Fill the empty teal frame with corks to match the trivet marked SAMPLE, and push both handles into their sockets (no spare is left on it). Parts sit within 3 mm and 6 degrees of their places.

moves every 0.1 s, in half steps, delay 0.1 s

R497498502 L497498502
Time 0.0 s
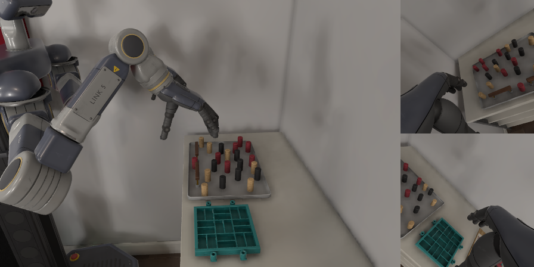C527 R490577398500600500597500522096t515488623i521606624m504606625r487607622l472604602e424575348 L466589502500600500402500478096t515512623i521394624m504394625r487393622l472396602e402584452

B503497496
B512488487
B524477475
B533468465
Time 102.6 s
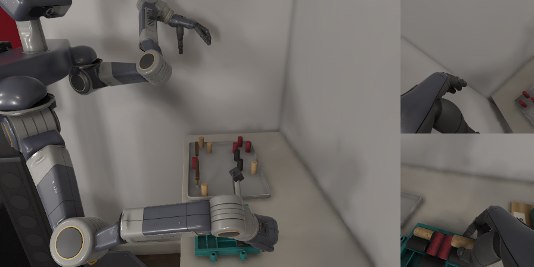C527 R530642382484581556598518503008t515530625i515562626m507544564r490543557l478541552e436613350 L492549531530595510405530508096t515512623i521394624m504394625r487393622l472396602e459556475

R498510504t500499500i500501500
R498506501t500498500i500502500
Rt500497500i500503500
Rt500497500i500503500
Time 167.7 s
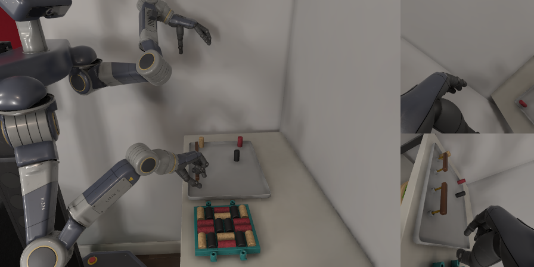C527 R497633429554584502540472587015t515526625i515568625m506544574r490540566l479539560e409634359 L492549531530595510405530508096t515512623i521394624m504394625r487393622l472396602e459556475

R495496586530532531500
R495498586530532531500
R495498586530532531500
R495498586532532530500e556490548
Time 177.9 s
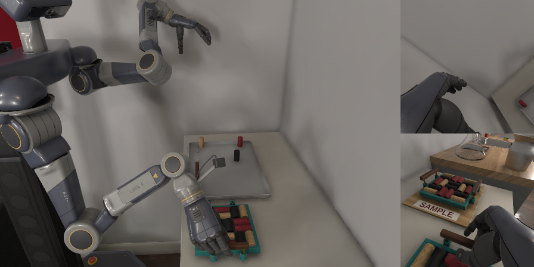C527 R513642371550587503508499400014t516526625i515567626m507543571r490540564l479538557e420641384 L492549531530595510405530508096t515512623i521394624m504394625r487393622l472396602e459556475

Rm500500502r500500501
Rm500501502l500501501
hold
R498492501
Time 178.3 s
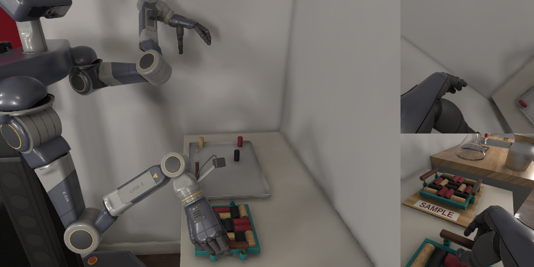C527 R513642371550587503508499400014t515526625i515567626m507543574r490540566l479539559e420641384 L492549531530595510405530508096t515512623i521394624m504394625r487393622l472396602e459556475

R498478501
R498462504498498501500
R494450510499494503500
R492452530498484504500
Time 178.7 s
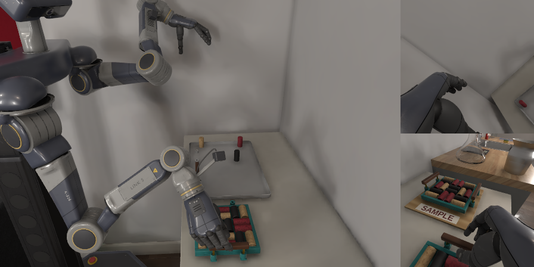C527 R513636371549587503509498400014t515526625i515567626m507544574r490540566l478539559e423640383 L492549531530595510405530508096t515512623i521394624m504394625r487393622l472396602e459556475

R487468556494472506500e509494495
R479484579491460508500e496500500
R476492593489452509500e492504507
R477498599490450511500
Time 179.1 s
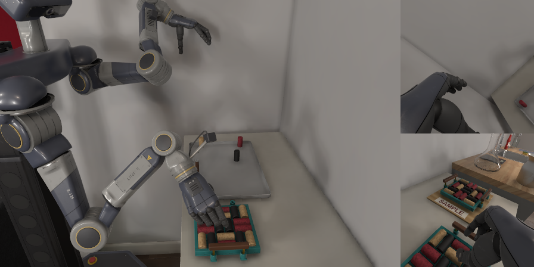C527 R509630388542590511538494408014t515526625i515567626m507544574r490540566l478539559e424639383 L492549531530595510405530508096t515512623i521394624m504394625r487393622l472396602e459556475

R478498601490448511500
R478498601490448511500
R475498600490448511500
R475498600490448511500e521492504
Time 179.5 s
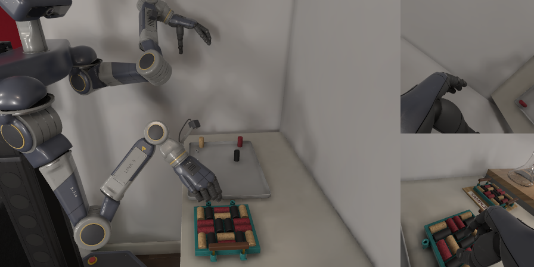C527 R504630411528594517571491430014t515526625i515567626m507544574r490540566l478539559e426639386 L492549531530595510405530508096t515512623i521394624m504394625r487393622l472396602e459556475

R478498601490448511500e530486503
R478498601490450511500e536484509
R476498602490450511500e539482514
R476502602490450511500e538482517
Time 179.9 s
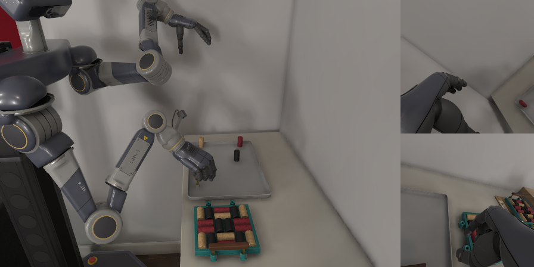C527 R498630433513598517593494463014t515526625i515567626m507544574r490540566l478539559e433636388 L492549531530595510405530508096t515512623i521394624m504394625r487393622l472396602e459556475

R478508601492448510500e537480520
R479514591492454510500
R483518573493464509500
R487518549496476505500
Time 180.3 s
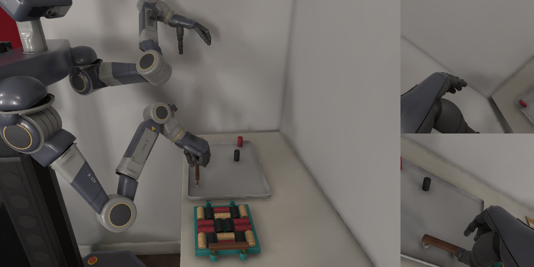C527 R494633451502599513600499494014t515526625i515567626m507544574r490540566l478539559e439633391 L492549531530595510405530508096t515512623i521394624m504394625r487393622l472396602e459556475

R493516523498488501500
R497510506
R499504498
hold
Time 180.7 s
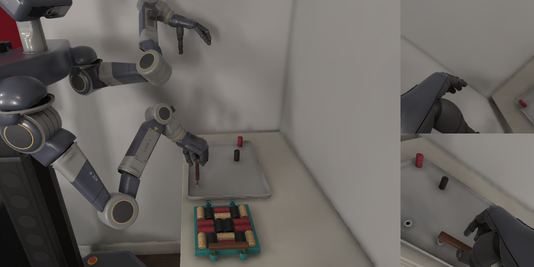C527 R493636456500599512600500502014t515526625i515567626m507544574r490540566l478539559e439632393 L492549531530595510405530508096t515512623i521394624m504394625r487393622l472396602e459556475

hold
hold
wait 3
R498500497
hold
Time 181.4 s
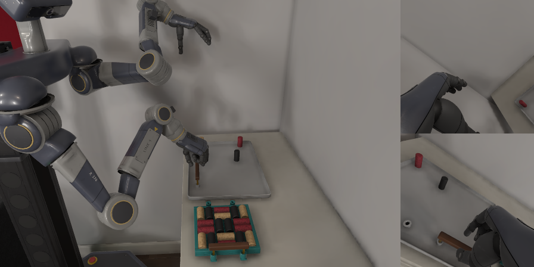C527 R493636456500599512600500502014t515526625i515567626m507544574r490540566l478539559e439633393 L492549531530595510405530508096t515512623i521394624m504394625r487393622l472396602e459556475

hold
R498498501
hold
R497500502500498500500
R496506500
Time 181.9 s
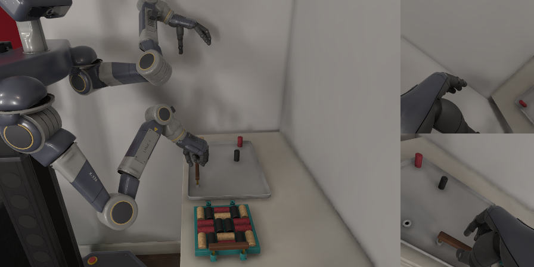C527 R493636456500599512600500502014t515526625i515567626m507544574r490540566l478539559e439633393 L492549531530595510405530508096t515512623i521394624m504394625r487393622l472396602e459556475

R497514499502498499500
R497522499
R497522499
R497518499t500505500i500495500
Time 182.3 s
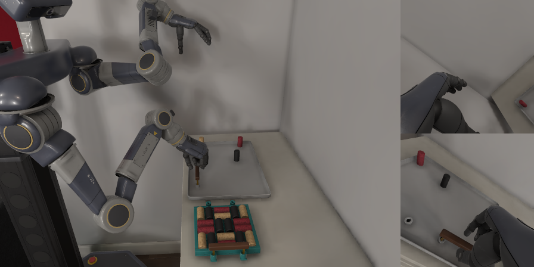C527 R493641456500599512600500503014t515526625i515567626m507544574r490540566l478539559e436635392 L492549531530595510405530508096t515512623i521394624m504394625r487393622l472396602e459556475

R498510501t500506500i500494500
R498506501t499506500i500494500
Rt500506500i501493500
R499500498t500505500i501493500
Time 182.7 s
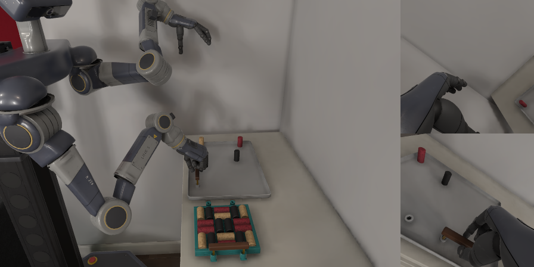C527 R493642456500599512600500503005t515532625i515561626m507544574r490540566l478539559e434636392 L492549531530595510405530508096t515512623i521394624m504394625r487393622l472396602e459556475

Ri500497500
Rt500509497i501491497m500500499
Rt502517494i503483493m500500497r500500497l501501498
Rt502522491i504477490
R497494499i504478490m500500497r500500497l501500497
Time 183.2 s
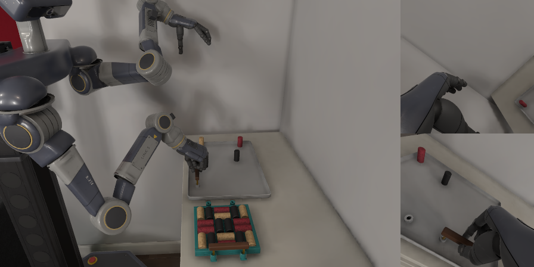C527 R493642456500599512600500503001t515535625i516558626m507544572r490540564l479540558e434636392 L492549531530595510405530508096t515512623i521394624m504394625r487393622l472396602e459556475

R497478499m500500497r500500497l500500498
R497460502m500500497l500500498
R497444502m500500497r500500497l500500498
R499436498500498500500t506520492m500500497l501501498
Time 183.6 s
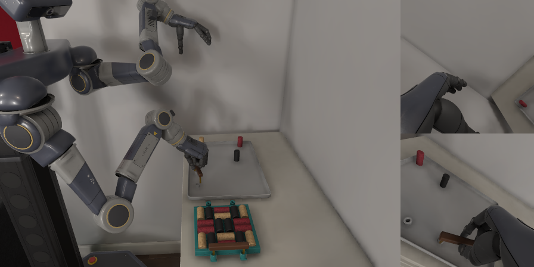C527 R493637456500599512600500503000t512536624i521557626m507544569r490540561l479540555e439633393 L492549531530595510405530508096t515512623i521394624m504394625r487393622l472396602e459556475

R503450489500488500500t509520492m500500497r500501497l501501498e533474492
R509472481500476500500
R516488468500462500500t510520492m500500497r500501498l500500498
R520494458500450500500
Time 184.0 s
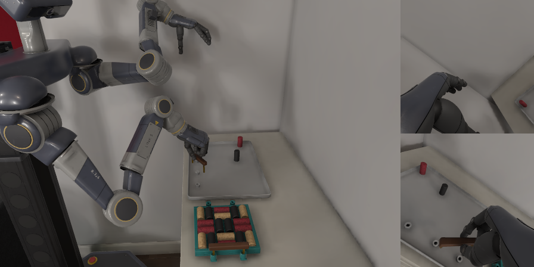C527 R494628454499599512599500512000t512536624i521557626m507544565r490541558l479541553e443629391 L492549532530595510405530508096t515512623i521394624m504394625r487393622l472396602e459556475

R523498452500444500500
R524500451500442500500t509521492m500501499r500501499l500501499
R523498452500440500500
R524498454500440500500
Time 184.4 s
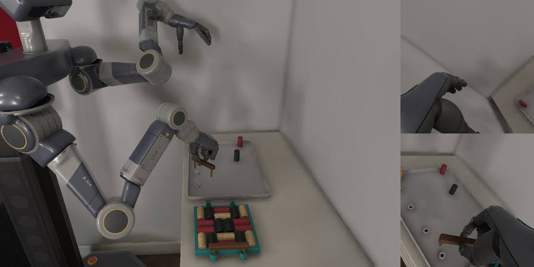C527 R499628444494599510586500551000t514536624i521558626m507544563r490541557l479541551e442629382 L492549531530595510405530508096t515512623i521394624m504394625r487393622l472396602e459556475

R524500454500442500500t508521492i499478490r499501499
R521500453502442499500
R521498453502440499500
R522498455500440500500i503481492r500501500
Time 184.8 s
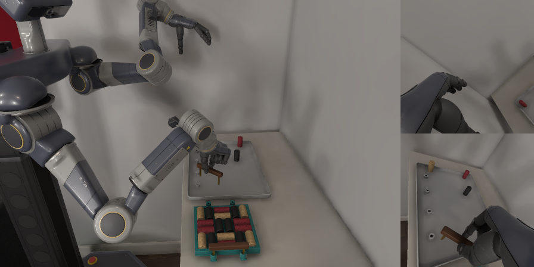C527 R504628433490599507556500583001t519535624i517558625m507545563r490542556l478542551e445624376 L492549531530595510405530508096t515512623i521394624m504394625r487393622l472396602e459556475

R522506455499442498500
R522512455499444498500t499521492
R517520462500452500500t498521492i501479491
R513524474500464500500
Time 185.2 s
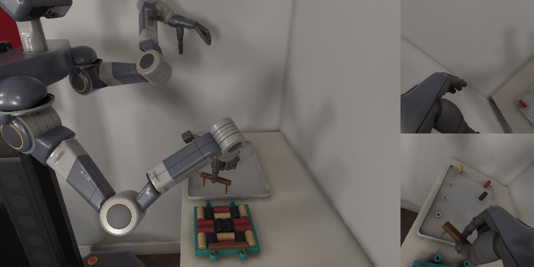C527 R510630422488599501510500599001t522535624i520558626m507545563r490543556l478542551e454613373 L492549531530595510405530508096t515512623i521394624m504394625r487393622l472396602e459556475

R505522485499478498500i498477490
R501516495t506520492i494477488
hold
Rt509521492i502480491
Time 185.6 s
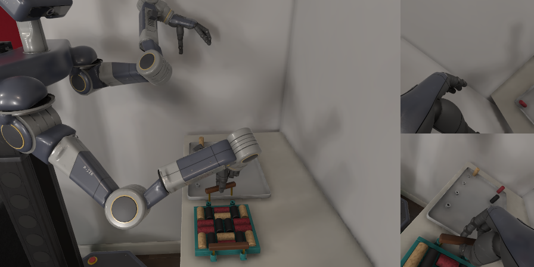C527 R512634419488599500496500600001t515535624i517558626m507545563r490543556l478542551e455611374 L492549531530595510405530508096t515512623i521394624m504394625r487393622l472396602e459556475

Rt503522492i503482493
R497500499t499522491
R497500499500496500500
R497498502499484498500t497520492i504480491
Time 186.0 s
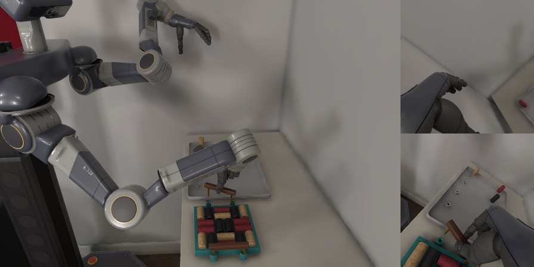C527 R512634419488599499496500600001t523536624i516558626m507545563r490543556l478542551e455612374 L492549531530595510405530508096t515512623i521394624m504394625r487393622l472396602e459556475

R499498505499474498500
R499498505497468499500t496518493i504478491
R499498505496466498500
R496498505498466497500
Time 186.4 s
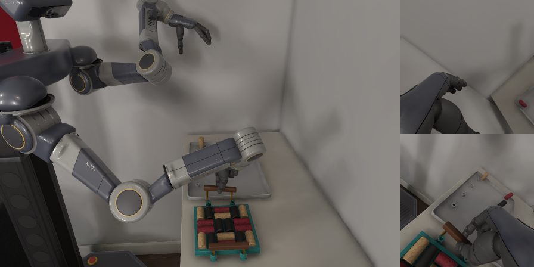C527 R512634419489599497479501598001t521536624i518559626m507545563r490543556l478542551e458608376 L492549531530595510405530508096t515512623i521394624m504394625r487393622l472396602e459556475

R498498504499470498500
R498498504500482500500
R497498502500494500500
R497498499
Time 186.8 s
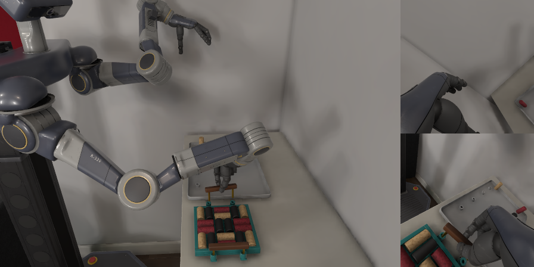C527 R512634420491599494459502591001t519536624i516559626m507545563r490543556l478542551e461603379 L492549531530595510405530508096t515512623i521394624m504394625r487393622l472396602e459556475

hold
R497498499500502500500e501494495
R498498497504510500500t499519493i504477490
R498498492512520500500
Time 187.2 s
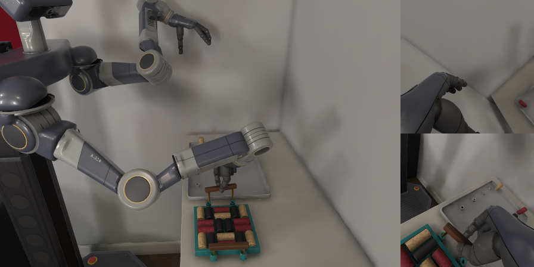C527 R512634420491599494460502592001t519536624i516559626m507545563r490543556l478542551e461604377 L492549531530595510405530508096t515512623i521394624m504394625r487393622l472396602e459556475

R498498492513524499500
R496500493513522499500
R497500495509512499500
Rt499520492
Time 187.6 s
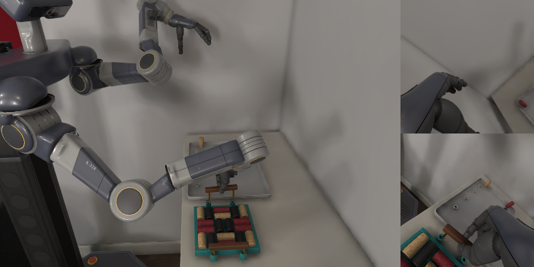C527 R512634418491600505475493597001t518535624i516558626m507545563r490543556l478542551e457609374 L492549531530595510405530508096t515512623i521394624m504394625r487393622l472396602e459556475

hold
R497498502
R497498502
R497502502498504501500
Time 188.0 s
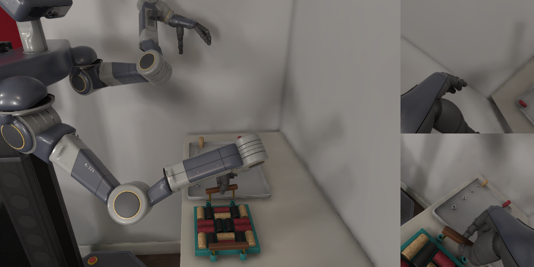C527 R512634418492599505476493597001t516535624i516558626m507545563r490543556l478542551e457609374 L492549531530595510405530508096t515512623i521394624m504394625r487393622l472396602e459556475

R496508505497508502500
R496510505497510502500
R498508504496508500500
R497508502
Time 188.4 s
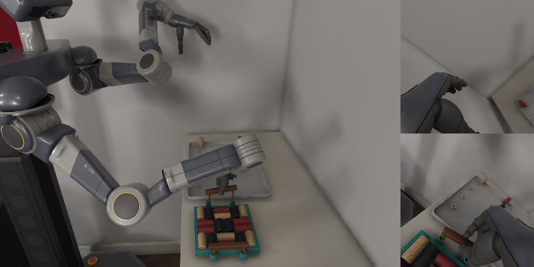C527 R512636419490599504481495598001t515535624i516558626m507545563r490543556l478542551e456611374 L492549531530595510405530508096t515512623i521394624m504394625r487393622l472396602e459556475

R496510500
R497510499
R498510501
R498514501
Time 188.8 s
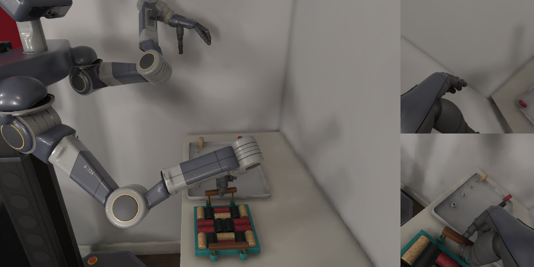C527 R512638419491600503482495598001t515536624i516558626m507545563r490543556l478542551e455611374 L492549531530595510405530508096t515512623i521394624m504394625r487393622l472396602e459556475

R499518498
R500500500500500500500
R498494501
R498496501500500500500
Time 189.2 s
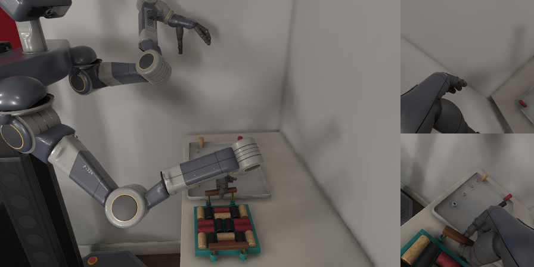C527 R512638419491600503482495598001t515535624i516558625m507545563r490543556l478542551e455611374 L492549531531595510405530508096t515512623i521394624m504394625r487393622l472396602e459556475

hold
hold
hold
R497494499
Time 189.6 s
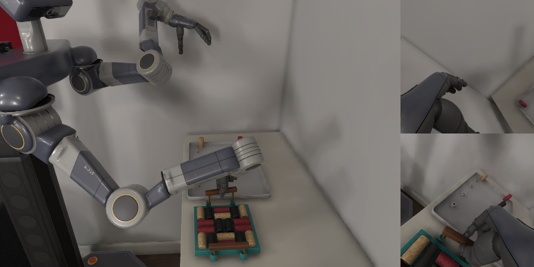C527 R512638419491600503482495598001t515535624i516558625m507545563r490543556l478542551e455611374 L492549531530595510405530508096t515512623i521394624m504394625r487393622l472396602e459556475

R497490499500502500500
R497490499500508500500
R495494499501516502500
R495496499501518502500
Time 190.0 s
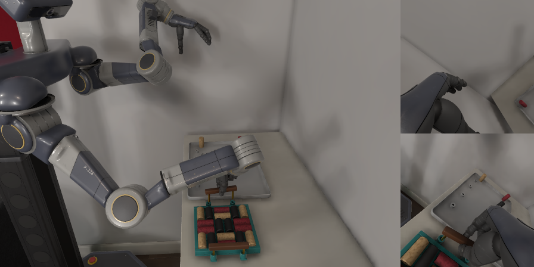C527 R512637419491600503485495599001t515535624i516558625m507545563r490543556l478542551e455612374 L492549531530595510405530508096t515512623i521394624m504394625r487393622l472396602e459556475

R496498498502518499500
hold
R498498501500504500500
R498498501
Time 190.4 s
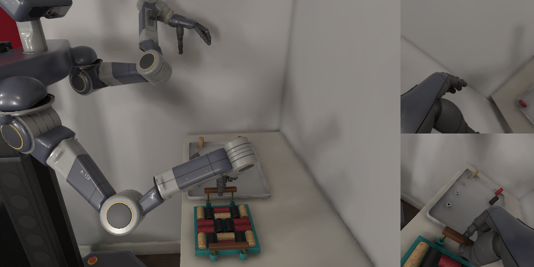C527 R511636419491599505496494600001t515535624i516558625m507545563r490543556l478542551e452615373 L492549531530595510405530508096t515512623i521394624m504394625r487393622l472396602e459556475

hold
hold
R498502501499500498500
R498508501499502498500
R498510501497502499500
